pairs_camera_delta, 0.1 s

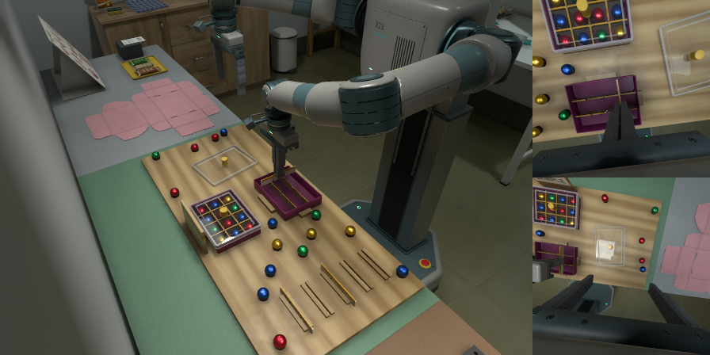R -111 -295 1175, 3 77 64, -52 -53 66, 128. L 38 -15 1126, 3 77 64, -53 -53 66, 2. Base. Camera 791, -3 -77 -64

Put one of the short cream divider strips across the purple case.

R: position x=+0 y=+0 z=+0 | L: position x=+0 y=+1 z=+3 grip=-2 | base forward=+0 left=+0 turn_left=+0.0
